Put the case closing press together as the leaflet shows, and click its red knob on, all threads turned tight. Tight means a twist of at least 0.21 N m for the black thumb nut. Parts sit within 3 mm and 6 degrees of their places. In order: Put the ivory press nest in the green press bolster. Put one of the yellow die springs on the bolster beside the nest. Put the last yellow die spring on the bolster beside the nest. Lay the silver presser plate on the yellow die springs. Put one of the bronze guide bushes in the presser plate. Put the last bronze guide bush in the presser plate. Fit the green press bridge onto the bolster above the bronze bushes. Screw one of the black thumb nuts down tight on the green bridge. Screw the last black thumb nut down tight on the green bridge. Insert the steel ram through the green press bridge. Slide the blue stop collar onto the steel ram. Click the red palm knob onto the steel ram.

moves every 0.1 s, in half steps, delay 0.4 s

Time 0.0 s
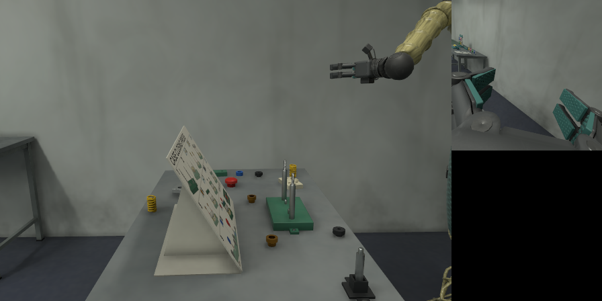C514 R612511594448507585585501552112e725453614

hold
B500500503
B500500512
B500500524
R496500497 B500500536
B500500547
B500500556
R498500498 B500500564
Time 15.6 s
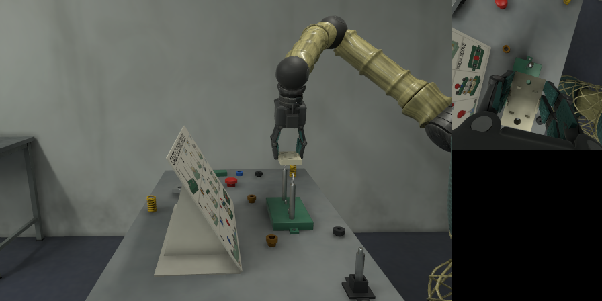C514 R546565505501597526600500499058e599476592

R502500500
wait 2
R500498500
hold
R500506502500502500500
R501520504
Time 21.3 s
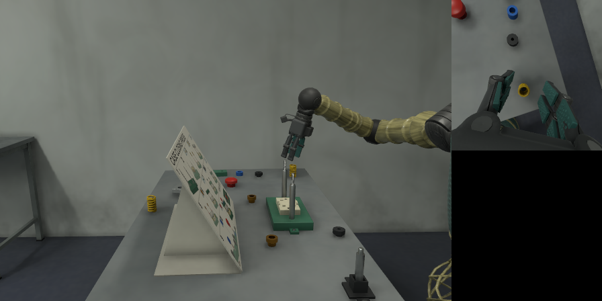C514 R567591602474595515554502584058e674580656

R498514500
R496528497
R498538498
R500538498
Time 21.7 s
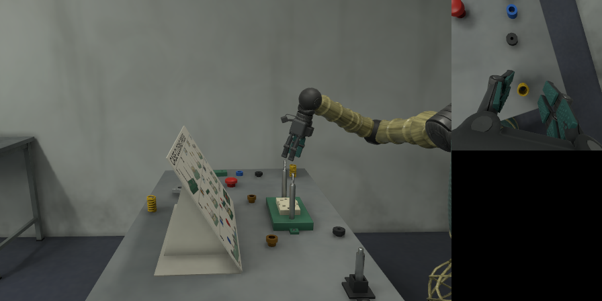C514 R568590602474595516555501584058e675581656

R498528500
R498518498500498500488
R500510498
R502504498
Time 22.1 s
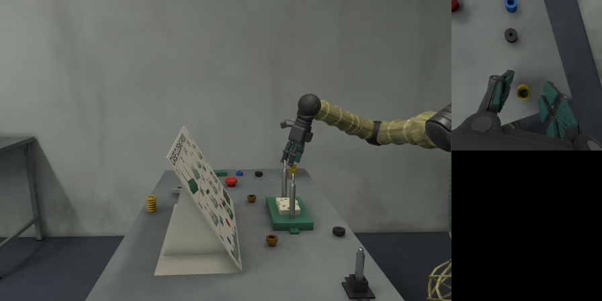C514 R567597602474595516555501584058e676582656

hold
hold
R500498500500500500465
hold
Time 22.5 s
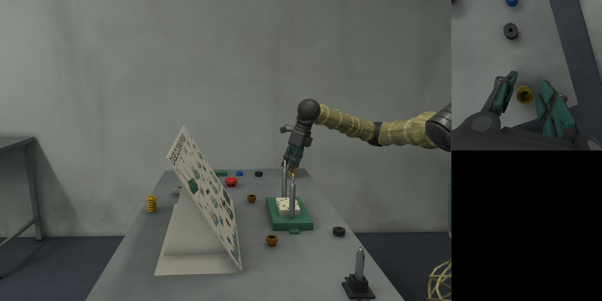C514 R567601601474595516554501584046e677583655

hold
hold
hold
hold
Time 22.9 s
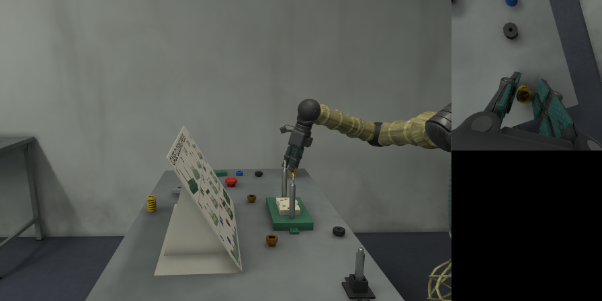C514 R567601601474595515554501584028e678583655

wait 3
R500498498
hold
hold
R499480494
R499460485
R496448460500496500500
R489446433500492500500
R485450411500486500500
R485454401500480500500
